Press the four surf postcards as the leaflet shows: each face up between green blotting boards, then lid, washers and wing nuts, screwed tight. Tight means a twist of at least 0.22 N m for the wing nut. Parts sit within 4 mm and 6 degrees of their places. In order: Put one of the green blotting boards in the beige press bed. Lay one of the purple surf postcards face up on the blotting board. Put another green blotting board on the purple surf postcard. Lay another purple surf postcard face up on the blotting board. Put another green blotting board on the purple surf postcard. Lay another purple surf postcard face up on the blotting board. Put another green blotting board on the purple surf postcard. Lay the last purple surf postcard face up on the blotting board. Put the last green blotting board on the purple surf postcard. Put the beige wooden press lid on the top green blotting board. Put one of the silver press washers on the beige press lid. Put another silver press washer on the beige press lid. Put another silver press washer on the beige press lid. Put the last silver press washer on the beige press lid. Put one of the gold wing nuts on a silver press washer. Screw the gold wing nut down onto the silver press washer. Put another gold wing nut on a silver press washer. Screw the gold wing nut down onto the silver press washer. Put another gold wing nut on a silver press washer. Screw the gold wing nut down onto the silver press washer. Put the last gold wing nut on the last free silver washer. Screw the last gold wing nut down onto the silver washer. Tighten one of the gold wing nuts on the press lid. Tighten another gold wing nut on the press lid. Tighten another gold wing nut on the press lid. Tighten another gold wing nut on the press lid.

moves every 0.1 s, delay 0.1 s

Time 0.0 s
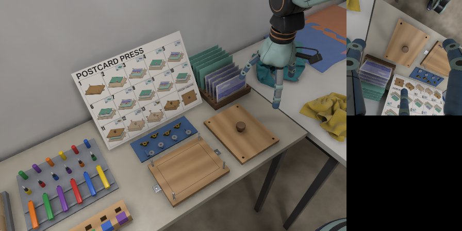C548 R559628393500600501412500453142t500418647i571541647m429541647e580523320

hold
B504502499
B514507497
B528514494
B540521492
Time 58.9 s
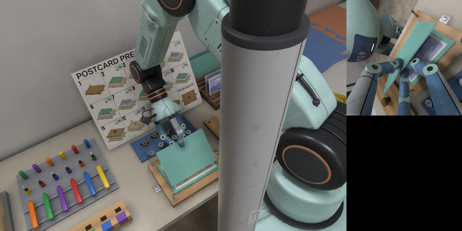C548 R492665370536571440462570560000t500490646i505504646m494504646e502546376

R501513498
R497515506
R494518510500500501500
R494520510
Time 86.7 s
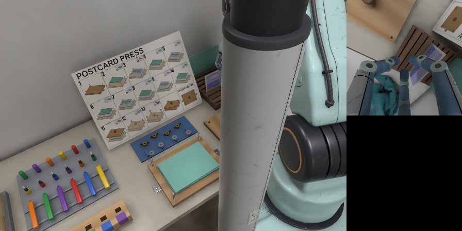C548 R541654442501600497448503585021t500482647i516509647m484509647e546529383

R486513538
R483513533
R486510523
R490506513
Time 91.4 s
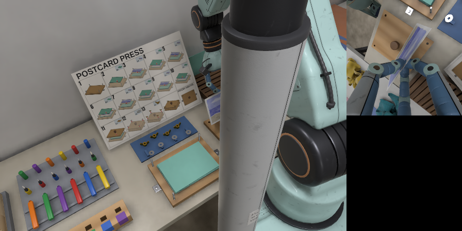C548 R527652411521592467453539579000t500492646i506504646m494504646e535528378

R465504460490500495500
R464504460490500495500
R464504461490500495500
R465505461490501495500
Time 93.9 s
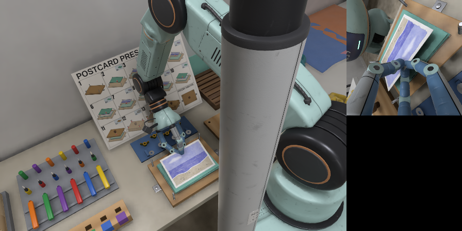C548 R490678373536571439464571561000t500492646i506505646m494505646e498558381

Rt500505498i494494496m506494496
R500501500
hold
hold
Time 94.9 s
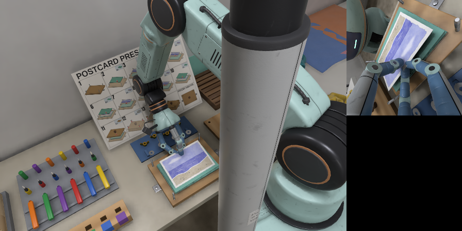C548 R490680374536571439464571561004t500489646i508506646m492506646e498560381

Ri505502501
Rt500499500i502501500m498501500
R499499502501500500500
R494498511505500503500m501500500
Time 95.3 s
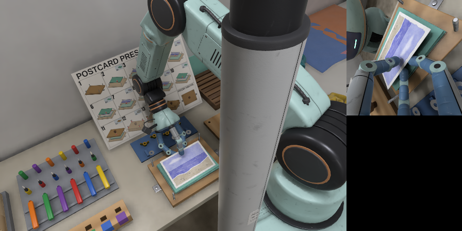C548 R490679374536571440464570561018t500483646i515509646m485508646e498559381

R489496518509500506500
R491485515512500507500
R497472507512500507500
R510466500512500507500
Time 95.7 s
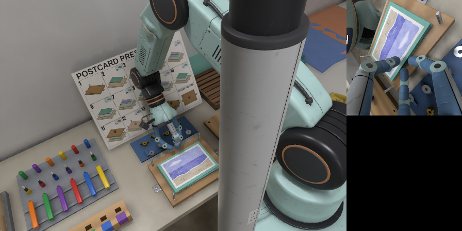C548 R486677380531580448459560569018t500483646i515509646m486508646e500553379

R523465498512500507500
R531467503512500507500
R533472511511499507500
R533480523509499506500
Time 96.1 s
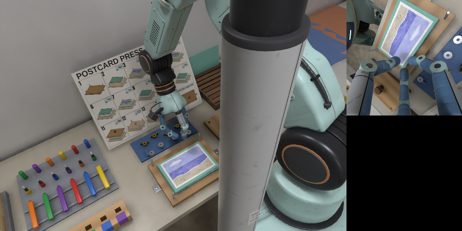C548 R494662381521591464454542578018t500483646i515509646m486508646e512532369

R533486533508500504500
R533491540507500503500
R533492542506500503500
R533493543506500503500
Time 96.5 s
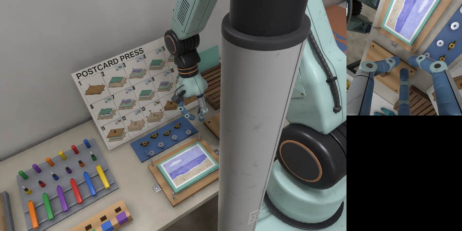C548 R508655394514596476450528582018t500483646i515509646m486508646e526523368

R532493542507500503500
R533493543507500503500
R533493543507500503500
R533494543507500503500
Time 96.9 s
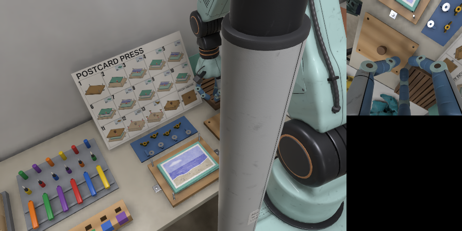C548 R523652412508599485450517585018t500483646i515509646m486508646e536522371

R532494543507500503500
R528495543506500503500
R523496543505500503500
R514498543505500502500
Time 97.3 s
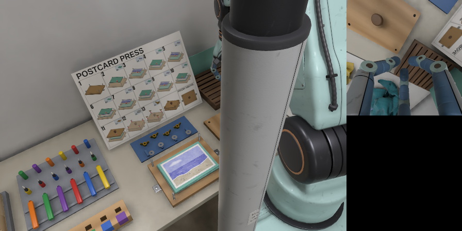C548 R536650431503600494449507586018t500483646i515509646m486508646e544524376

R504500544504500501500
R493503545503500501500
R485506545
R477508545
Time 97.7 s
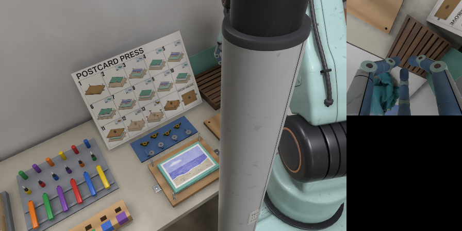C548 R539649450500600499449501586018t500483646i515509646m486508646e546531385

R473509545
R471509545
R472509545
R474508542
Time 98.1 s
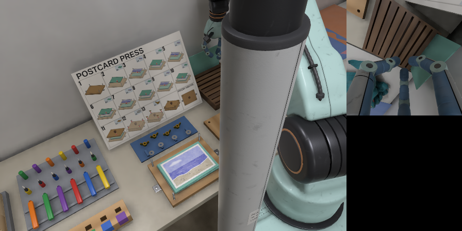C548 R527653473500600499449501586018t500483646i515509646m486508646e539553399

R477508538
R483506527
R489504516
R495501507
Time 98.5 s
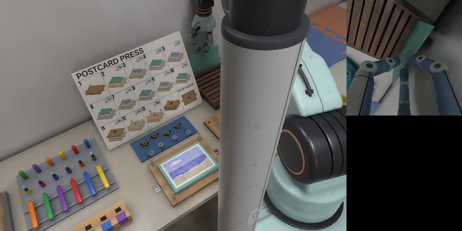C548 R518656487500600499449501586018t500483646i515509646m486508646e535571406

hold
hold
hold
R501505501
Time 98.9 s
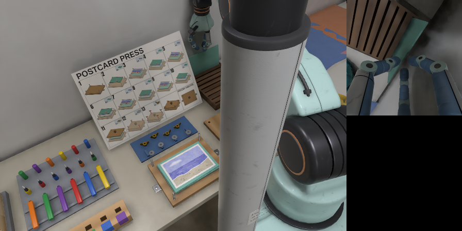C548 R518656488500600500449500586018t500483646i515509646m486508646e535572406

R501510501
R501513500
R500514499
R501513499
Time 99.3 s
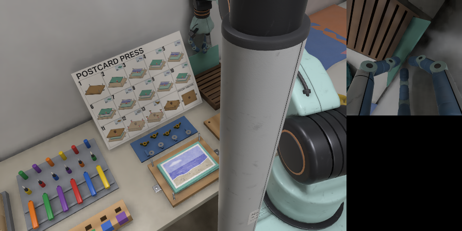C548 R518660488500600500449500586018t500483646i515509646m486508646e535574407

R501510499
hold
R500501500
hold
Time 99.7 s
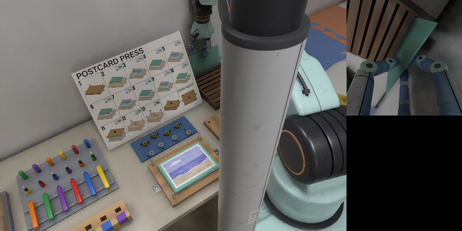C548 R518664488500600500449500586018t500483646i515509646m486508646e535575407

hold
Rt500504500i496498500m503498500
hold
Rt500504500i496498500m504498500
Rt500504500i496498500m504498500
Rt500504500i496498500m504498500
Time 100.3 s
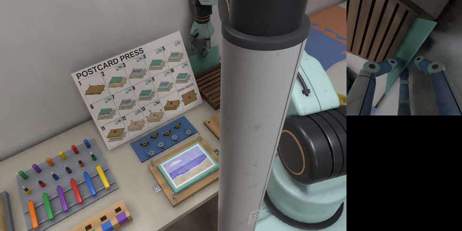C548 R518664488500600500449500586011t500487646i512507646m488507646e535575407

Rt500504500i496497500m504498500
Rt500499500i496497500m504497500
Ri501500500m505496500
Rt500502499i498498499m502498499
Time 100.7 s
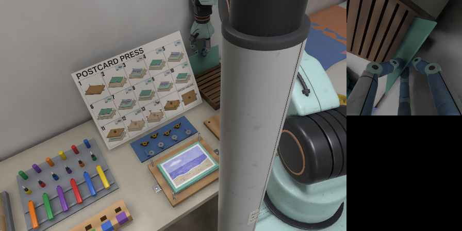C548 R518664488500600500449500586005t500489647i508505647m492506647e535575407

Rt500508497i493496495m506496495
Rt500512495i488493493m510493492
Rt500512494i486491491m513491490
R500496500
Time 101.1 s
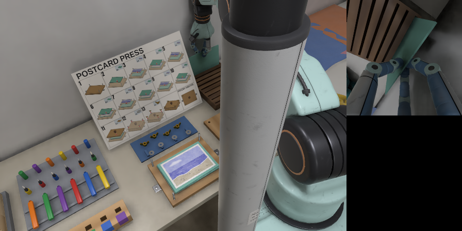C548 R518664488500600500449500586001t500490646i507505646m494505646e535575407

R499490501i488492492
R499483501m512492492
R500476500
R504476494
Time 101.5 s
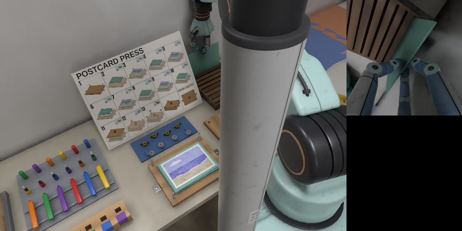C548 R518660488500600500449500586000t500490646i506504646m494504646e535573406

R509483486
R516490474498500499500i488492492
R523493463496500498500
R527493455496500497500
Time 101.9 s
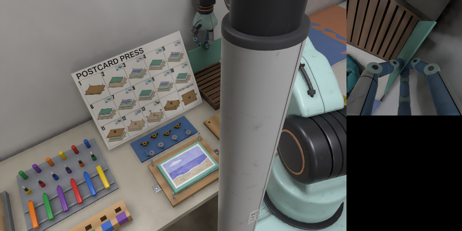C548 R522652482501600499449501586000t500490646i506504646m494504646e537560402

R529493452496500497500
R528494453495500498500
R528495453495500498500
R525495454495500497500
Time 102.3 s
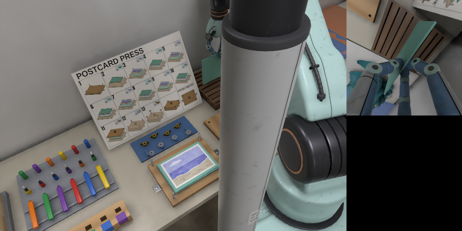C548 R534650462504600494449507586000t500490646i506504646m494504646e542541393

R521495453494500496500
R512496453493500496500
R503497456493500496500
R494499456492500495500
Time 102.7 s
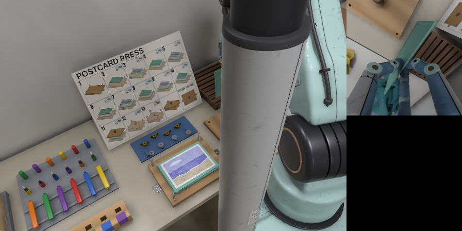C548 R543648439509599485450517585000t500490646i506504646m494504646e545528381

R484500457491500495500
R476501458490500495500
R469502458490500494500
R465503458490500494500
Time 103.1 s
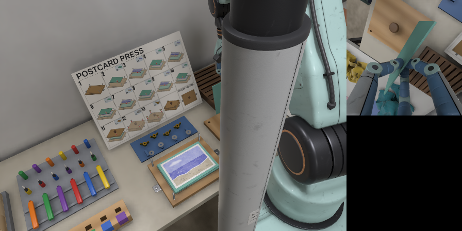C548 R535648420516595474451531582000t500490646i506504646m494504646e538526377

R463504458489500494500
R463504458489500494500
R463503459490500495500
R463503458490500495500
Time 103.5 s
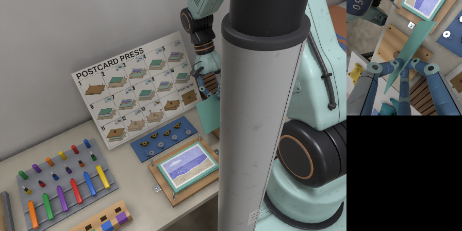C548 R522649403524589462454545577000t500490646i506504646m494504646e530527375

R463504458489500495500
R463507460489501495500
R464511464490501495500
R466517468491500495500
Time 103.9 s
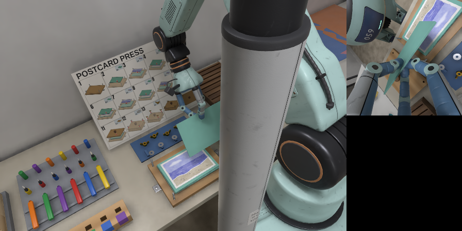C548 R506651385531580449459559569000t500490646i506504646m494504646e518531373

R468523475493500496500
R475524482495501498500
R484519489496501499500
R492511495
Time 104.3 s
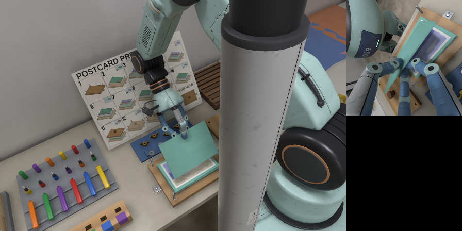C548 R493659373536573441463569562000t500490646i506504646m494504646e505542374

hold
R499501500
hold
hold
R503501496499500500500
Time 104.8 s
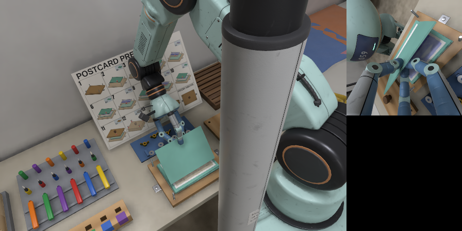C548 R490662372536571440463570561000t500490646i506504646m494504646e503545375

R506503491
R507505489
R506508490
R502512497499501500500
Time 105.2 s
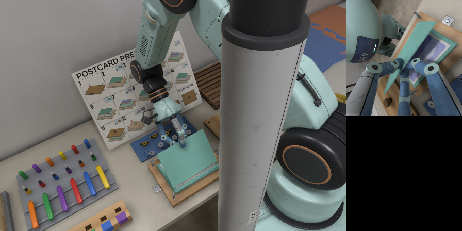C548 R493664368536571439463571560000t500490646i506504646m494504646e502545375

R497515506
R494519511500500500500
R493522511
R494521509
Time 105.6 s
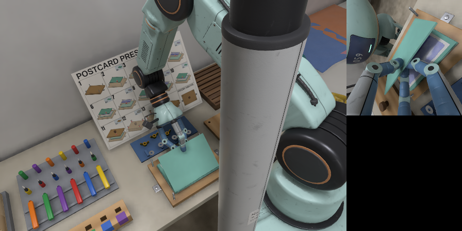C548 R492669370536570438464571560000t500490646i506505646m494504646e501550378

R495518507
R497515505
R498513504
R499507502t500509496i489491493m511491493
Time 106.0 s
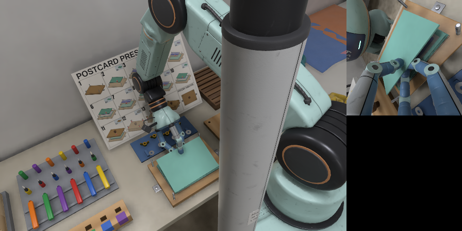C548 R490677373536570438464571560001t500491646i506506646m494506646e498558381

Rt500505498i495494496m505494496
R500501500501500501500
hold
hold
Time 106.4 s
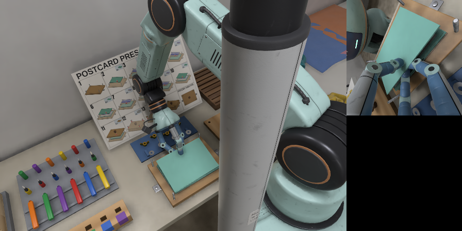C548 R490679374536570438463571560003t500490646i506507647m494507647e498560381

R499500501t500502499i498495497m502496497
R499499501501500500500t500496500i505499499m495499499
R499499501501500499500t500492501i509502500m491502500
Rt500492500i510502500m491502500
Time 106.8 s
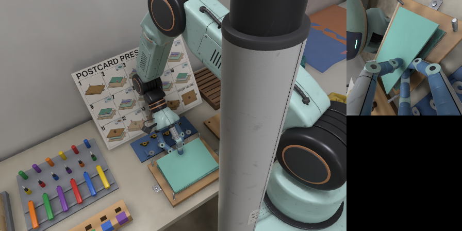C548 R489679374536570439464571560010t500486646i510507646m490507646e497560381

R500500501t500494500m492503500
R500499501t500498500i503501500m497501500
R499499501
R499499501
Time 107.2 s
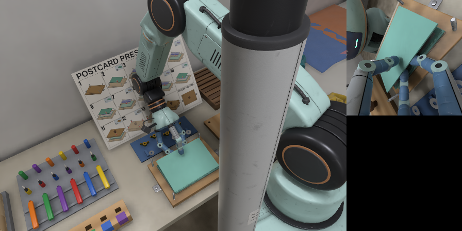C548 R489679374536570439464571561022t500481646i516509646m483509646e497560381

hold
R499500502
R494499510503500502500
R490496518507500504500
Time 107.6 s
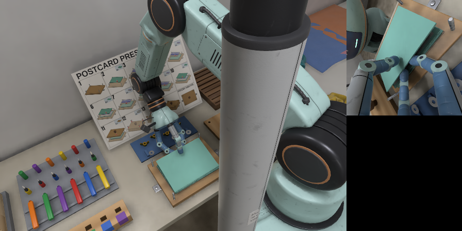C548 R488679375536571439464570561022t500481646i516509646m484509646e497560381

R492484514511500507500
R498473506514500509500
R510466498515500509500
R521465496514501508500
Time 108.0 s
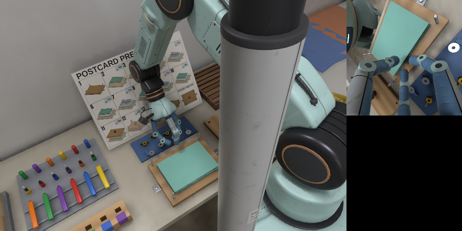C548 R487669380526586456456551574022t500481646i516509646m484509646e504542374

R525471500512504506500
R524478505510507504500
R520487511508511501500
R516496516507514499500
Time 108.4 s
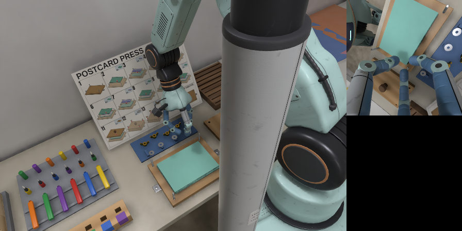C548 R497659383516593468462536585022t500481646i516509646m484509646e517527367

R513502520505516499500
R512504522505517499500
R512505522505517498500
R512506522505518498500
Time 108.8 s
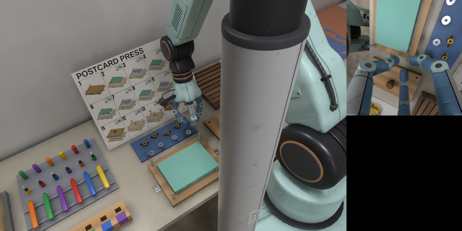C548 R502660391511595471482530594022t500481646i516509646m484509646e521527370

R513506522505518499500
R513505522505518499500
R512505521505517499500
R512505522505517498500
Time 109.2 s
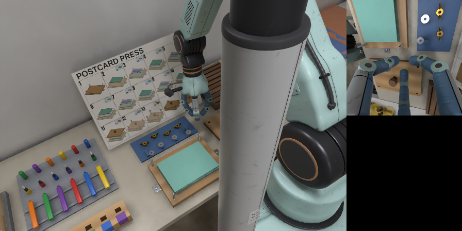C548 R508663401505597476512523597022t500481646i516509646m484509646e526528375

R512505522505518498500
R512505521505518499500
R512506521505517499500
R512506522505517499500
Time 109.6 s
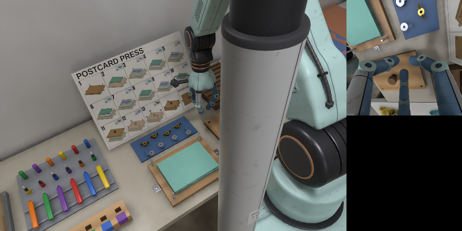C548 R513665410501598482535517592022t500481646i516509646m484509646e529530378

R512505522505517498500
R512505522506518498500
R512505521506518499500
R512505521505517499500
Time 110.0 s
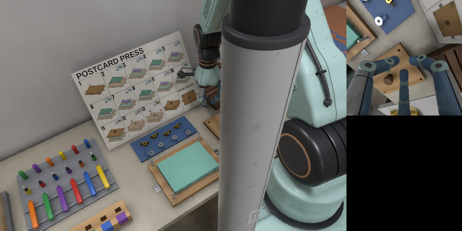C548 R519668421499599490561508579022t500481646i516509646m484509646e533532382

R512505522505518499500
R512506522505518498500
R511505520505516498500
R509504517504514499500
